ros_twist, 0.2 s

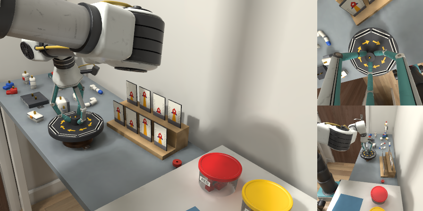R 494 147 82, 17 13 -98, -86 -47 -21, 24, tips 0 -17 197, 15 10 198, -17 10 199. Base. Camera 28 -644 583, 65 61 -45, 69 -72 4

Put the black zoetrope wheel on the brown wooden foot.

twist: {linear: {x: -0.001, y: 0.004, z: -0.023}, angular: {x: 0.00, y: 0.00, z: 0.00}}
gripper: {position: 0.030}
thumb: {thumb_x: 0.000, thumb_y: 0.000, thumb_z: 0.000}
index: {index_x: 0.000, index_y: 0.000, index_z: 0.000}
middle: {middle_x: 0.000, middle_y: 0.000, middle_z: 0.000}
cmd_vel: {linear: {x: 0.000, y: 0.000}, angular: {z: 0.00}}
